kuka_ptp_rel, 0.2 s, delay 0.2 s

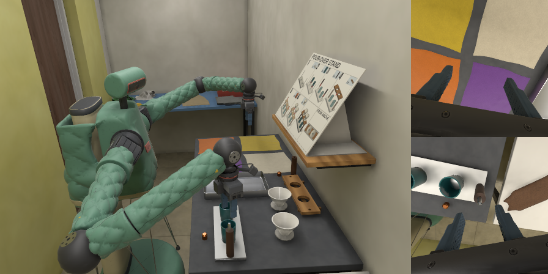R joints -41 82 65 119 96 -113 4, 493 -634 1033, 0 0 -100, 35 -94 0, 50. L joints 105 47 -90 109 -77 97 -119, 720 184 1048, 0 0 -100, -3 -100 0, 85. Torso joints 539. Base. Camera 398 -1450 1626, 4 93 -38, 100 -6 -6

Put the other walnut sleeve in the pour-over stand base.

R: PTP_REL {A1 0.06, A2 0.02, A3 0.08, A4 0.01, A5 0.07, A6 -0.10, A7 0.05}
L: PTP_REL {A1 0.19, A2 -4.08, A3 -1.13, A4 -3.24, A5 0.18, A6 -0.82, A7 0.24}
L: GRIP(77.0)
SET_torso({t1 -0.8})
